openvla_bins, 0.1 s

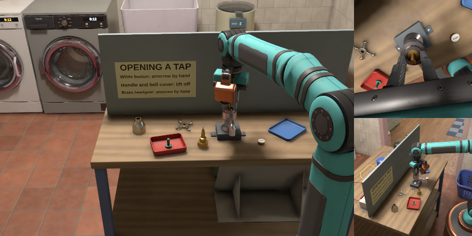R 182 -46 1364, 2 85 52, 95 15 -28, 28. Camera 1646, -2 -86 -52

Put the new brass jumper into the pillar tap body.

128 127 128 128 128 128 65
